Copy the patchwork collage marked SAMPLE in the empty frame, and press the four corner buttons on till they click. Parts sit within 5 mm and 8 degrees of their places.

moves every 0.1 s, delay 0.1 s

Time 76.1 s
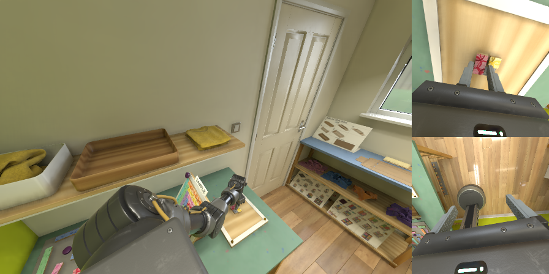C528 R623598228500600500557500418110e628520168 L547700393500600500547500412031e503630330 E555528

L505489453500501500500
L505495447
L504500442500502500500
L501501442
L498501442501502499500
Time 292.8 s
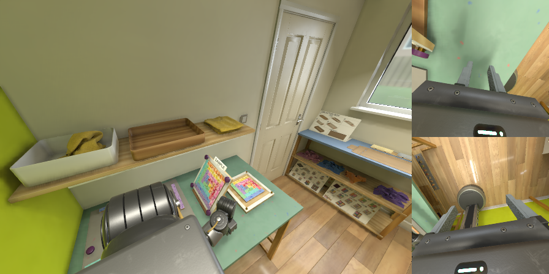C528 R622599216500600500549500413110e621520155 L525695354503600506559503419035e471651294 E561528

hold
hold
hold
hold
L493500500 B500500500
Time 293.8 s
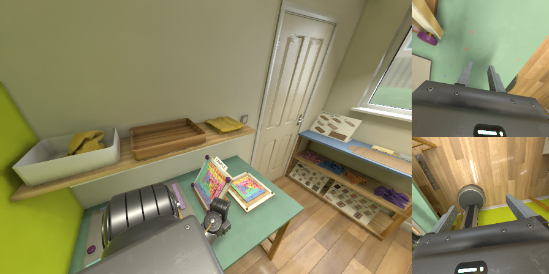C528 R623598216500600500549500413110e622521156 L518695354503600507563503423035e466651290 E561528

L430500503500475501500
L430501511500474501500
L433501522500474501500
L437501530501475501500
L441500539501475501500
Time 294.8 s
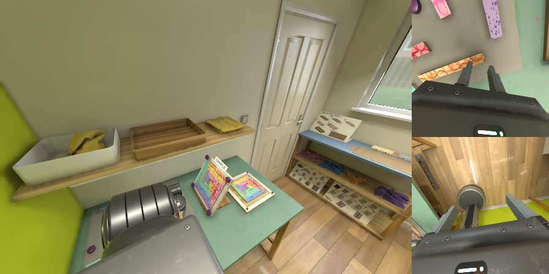C528 R623598216500600500549500413110e622521156 L455695379497600507600504498035e462650300 E561528

L454499554496474497500
L456499553496475497500
L460499549498478498500
L464499545500481499500
L471502537500488500500
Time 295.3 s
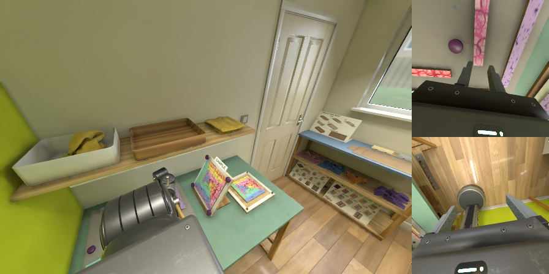C528 R623598216500600500549500413110e622521155 L433695403500600500592500539035e459638333 E561528

L477503529500493501500
L486505518
L493506511
L497505505
hold
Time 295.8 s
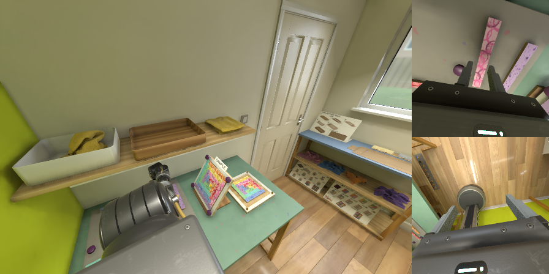C528 R623598216500600500549500413110e622521155 L423697416500600499586500551035e455624350 E561528

hold
hold
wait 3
L503503501
L506506501501501500500
L506510501
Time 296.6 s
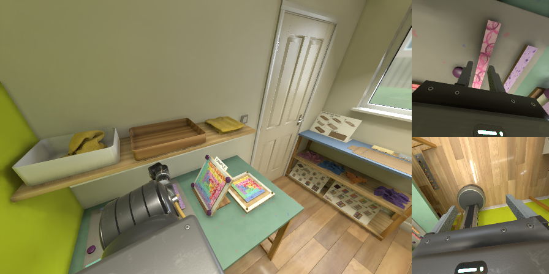C528 R623598216500600500549500413110e622521155 L423699417500600500586500551035e455624351 E561528

L504513501
L501513501
L500510500
L499506500
L500502499
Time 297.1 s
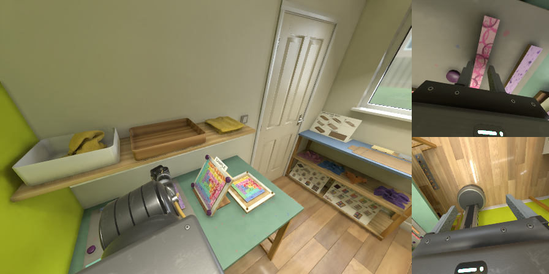C528 R623598216500600500549500413110e622521155 L424704417500600500587500550035e455622352 E561528

L500500500500500500500
hold
L500500500500500500486
hold
hold
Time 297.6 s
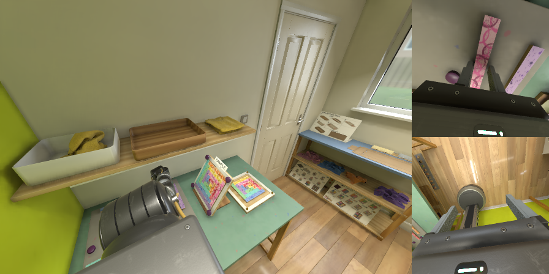C528 R623598216500600500549500413110e622521156 L424705417500600500587500550031e455622353 E561528

L500500500500500500493
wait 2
L500493499
L502486497500501500500
L508479491500505500500
L517476483500510500500
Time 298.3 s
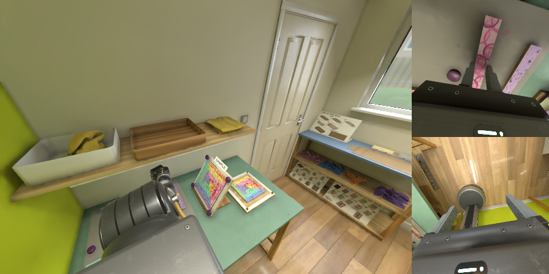C528 R623598216500600500549500413110e622521155 L425702417500600500587500549025e456624351 E561528

L525482476500518500500
L529490472499525500500
L530497471499528500500
L529500472499529500500
L529501473500529499500
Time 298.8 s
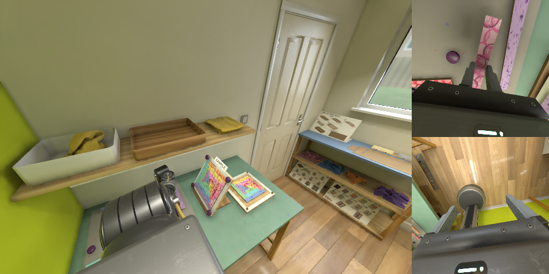C528 R623598216500600500549500413110e622521156 L436695406499600500598501520025e460638334 E561528

L530501473500529500500
L531500473501530501500
L531500474502529501500
L531500475503529501500
L532500475502529501500
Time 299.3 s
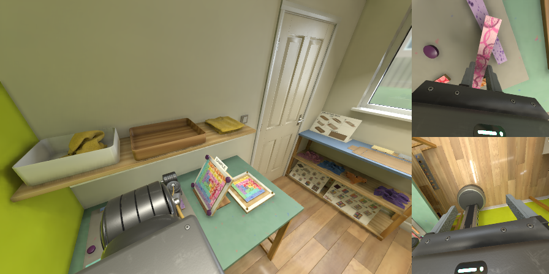C528 R623598216500600500549500413110e622521156 L451695393499600502595502470025e464646316 E561528

L532501475499529500500
L532500476497528499500
L532500476496528499500
L533500475497529500500e505504479
L532501474499529500500e504503478
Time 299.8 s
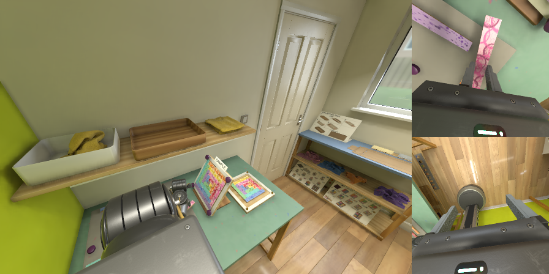C528 R623598216500600500549500413110e622521156 L467695380500600501569501428025e469650303 E561528

L531500474500529500500
L531500473500529499500
L529500473499528500500
L529500472499528500500
L528500471500529500500
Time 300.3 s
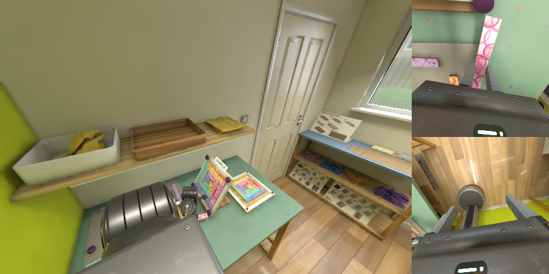C528 R623598216500600500549500413110e622521156 L482695367500600500526500403025e471651291 E561528

L527501469500529499500
L525500469500529499500
L524500468500528500500
L524500467500527500500
L523500468499521500500
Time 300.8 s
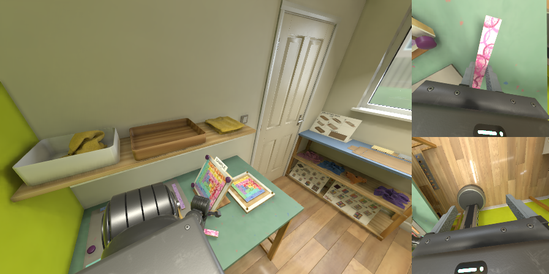C528 R623598216500600500549500413110e622521156 L495695352500600501476501403025e472651278 E561528

L521500472499513500500
L515500479
L510500485500502499500
L505500493
hold
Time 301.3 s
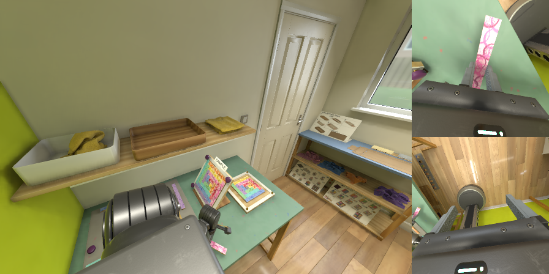C528 R623598216500600500549500413110e622521156 L504695340499600500456500410025e469650271 E561528

hold
hold
hold
Le494501503
Le488501506
hold
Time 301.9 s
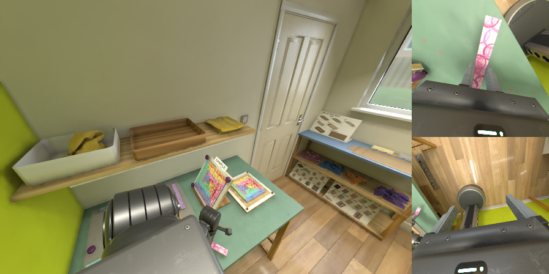C528 R623598216500600500549500413110e622520156 L505695339500600500456500410025e469650271 E561528

Le493500504
hold
hold
hold
B501500500
B507500500
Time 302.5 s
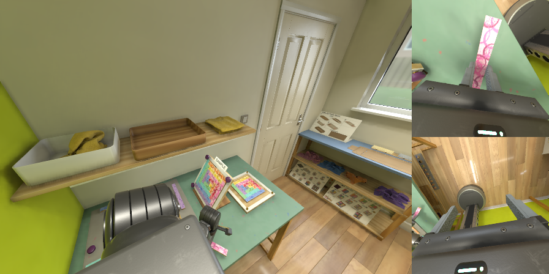C528 R623598216500600500549500413110e622520156 L505695339500600500456500410025e465650272 E561528

B517500500
B527500499
B537500499
B546500498
B554500498
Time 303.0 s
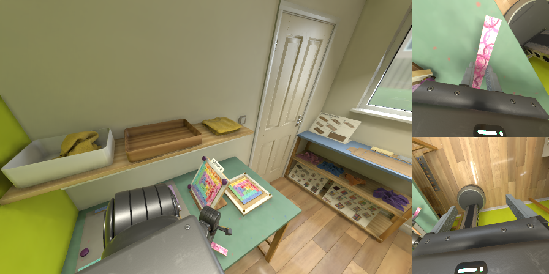C528 R623598216500600500549500413110e623521156 L505695339501600500456501410025e466650273 E561528

B560500498
B567500499
B570500499
B572500499
B574500499
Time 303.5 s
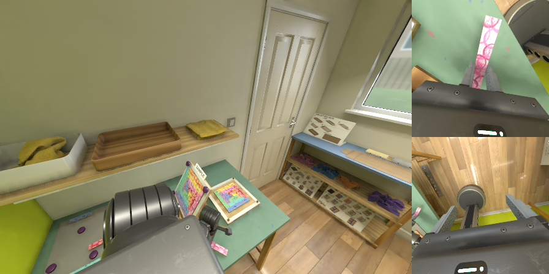C528 R623598216500600500549500413110e622520156 L505695339500600500456500410025e466650273 E561528

B574500499
B571500500
B568500500
B562500499
B556500499
